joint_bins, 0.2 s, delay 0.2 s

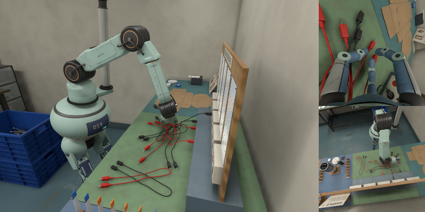R joints -15 51 103 -117 -56 82, 349 302 39, -37 69 -63, 61 69 40, 22, tips 0 -19 147, 16 9 146, -17 9 146. Torso joints 283. Base. Camera 860 -543 556, -52 75 -40, 82 57 -1

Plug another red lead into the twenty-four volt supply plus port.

123 130 127 132 131 128 39 128 128 128 128 128 128 128 128 128 128 128 128 128
